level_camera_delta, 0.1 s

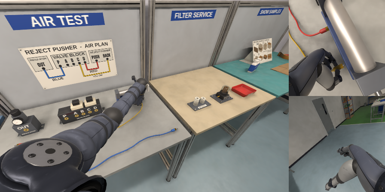R 521 122 -63, 61 57 55, 67 0 -74, 96, tips 15 -12 123, 21 106 124, 4 106 125, -13 107 122, -28 104 102. L -28 608 704, 38 78 49, 74 -58 33, 2, tips 18 -34 106, 18 -58 108, 7 -45 63, -10 -43 56, -22 -42 51. Base. Head 37 38. Camera 645, 0 62 79, 100 0 0

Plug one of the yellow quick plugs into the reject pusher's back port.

R500500501 L496499507500500500498t503483490i504518487m500500500r500501500l501501500 B500500500
